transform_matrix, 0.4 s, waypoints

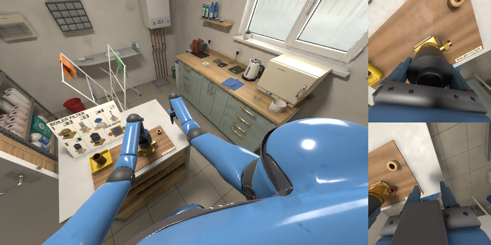R 684 -237 171, 0 0 -100, -4 -100 0, 52. L 632 30 135, 0 0 -100, -57 -82 0, 86. Base. Camera 101 -32 874, 59 -27 -76, -42 -91 0
right matrix: 0.999 -0.036 0.002 0.684 -0.036 -0.999 0.000 -0.237 0.002 0.000 -1.000 0.171; gripper: 0.052
left matrix: 0.822 -0.570 0.000 0.632 -0.570 -0.822 0.002 0.030 -0.001 -0.001 -1.000 0.135; gripper: 0.086
base: 0.000 0.000 0.000

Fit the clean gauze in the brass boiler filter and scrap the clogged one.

right matrix: 1.000 -0.030 0.004 0.684 -0.030 -1.000 0.001 -0.237 0.003 -0.001 -1.000 0.171
left matrix: 0.827 -0.562 0.001 0.632 -0.562 -0.827 0.002 0.030 0.000 -0.002 -1.000 0.128; gripper: 0.076
